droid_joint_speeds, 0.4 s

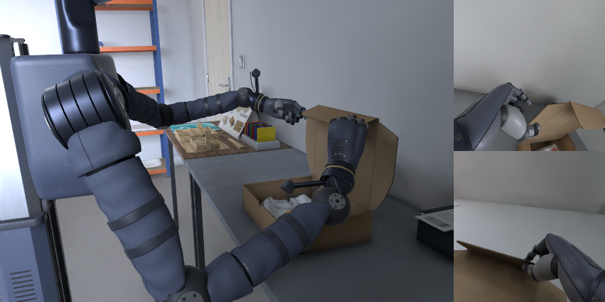R joints 18 15 -10 95 -23 34 52, 610 -124 277, 78 62 10, -13 1 99, 0, tips 16 41 124, 18 55 126, 6 46 63, -10 43 56, -22 42 51. L joints 50 54 -41 85 112 -41 30, 647 222 245, 5 -94 -35, -100 -6 0, 26, tips 15 -18 124, 15 -75 126, 6 -43 75, -10 -40 66, -21 -39 60. Torso joints 642. Base. Camera 136 -804 433, 25 94 -25, 96 -27 -4

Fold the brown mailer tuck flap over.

[-0.01, 0.02, 0.00, 0.04, 0.01, -0.03, 0.01, 1.00, -0.002, -0.014, 0.003, -0.004, 0.018, 0.006, 0.000, 0.000, 0.000, 0.000, 0.000, 0.000, 0.000, 0.000, 0.000, 0.00, 0.00, 0.00, 0.00, 0.00, 0.00, 0.00, 0.73, 0.000, 0.000, 0.000, 0.000, 0.000, 0.000, 0.000, 0.000, 0.000, 0.000, 0.000, 0.000, 0.000, 0.000, 0.000, 0.000, 0.000, 0.000, 0.000]
